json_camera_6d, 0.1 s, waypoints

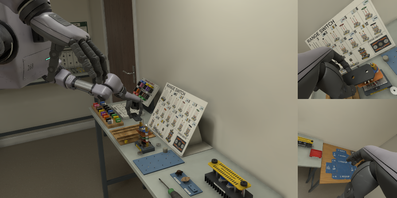R -157 -50 618, 4 94 33, 99 0 -12, 96, tips 15 -12 123, 26 105 124, 5 106 125, -16 106 122, -40 102 103. L -73 83 1475, 6 94 34, -83 24 -50, 17, tips 15 -25 124, 22 -69 125, 5 -45 63, -12 -43 55, -28 -40 51. Base. Camera 752, -4 -94 -33
{"right": {"position": [-0.157, -0.050, 0.618], "rotation": [0.111, -0.337, 0.935, 0.993, -0.001, -0.118], "gripper": 0.096, "thumb": [0.015, -0.012, 0.123], "index": [0.026, 0.105, 0.124], "middle": [0.005, 0.106, 0.125], "ring": [-0.016, 0.106, 0.122], "little": [-0.040, 0.102, 0.103]}, "left": {"position": [-0.073, 0.083, 1.475], "rotation": [0.549, 0.256, -0.796, -0.834, 0.237, -0.499], "gripper": 0.017, "thumb": [0.015, -0.025, 0.124], "index": [0.022, -0.069, 0.125], "middle": [0.005, -0.045, 0.063], "ring": [-0.012, -0.043, 0.055], "little": [-0.028, -0.040, 0.051]}, "base": [0.000, 0.000, 0.000]}

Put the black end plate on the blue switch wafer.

{"right": {"position": [-0.157, -0.050, 0.617], "rotation": [0.111, -0.336, 0.935, 0.993, -0.001, -0.118], "gripper": 0.096, "thumb": [0.015, -0.012, 0.123], "index": [0.026, 0.105, 0.124], "middle": [0.005, 0.106, 0.125], "ring": [-0.016, 0.106, 0.122], "little": [-0.040, 0.102, 0.103]}, "left": {"position": [-0.052, 0.081, 1.474], "rotation": [0.549, 0.255, -0.796, -0.834, 0.238, -0.499], "gripper": 0.002, "thumb": [0.017, -0.043, 0.119], "index": [0.022, -0.053, 0.121], "middle": [0.005, -0.044, 0.064], "ring": [-0.012, -0.043, 0.056], "little": [-0.028, -0.040, 0.051]}, "base": [0.000, 0.000, 0.000]}
